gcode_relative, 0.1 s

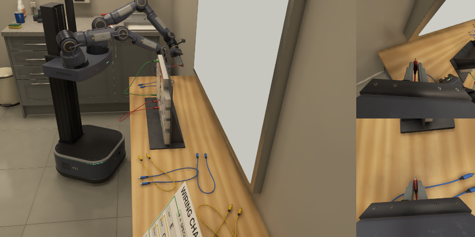R 576 105 28, 21 -45 -87, -91 -42 0, 11. L 653 284 113, 57 -45 -69, -22 -89 39, 11. Base. Camera 1214 -1825 950, -22 83 -51, 96 28 4

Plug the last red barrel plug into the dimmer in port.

T1 G91 G1 X-0.9 Y2.0 Z15.2 A0.0 B0.0 C0.0 S0.3
T2 G91 G1 X-0.9 Y7.4 Z6.2 A0.0 B0.0 C0.0 S0.0
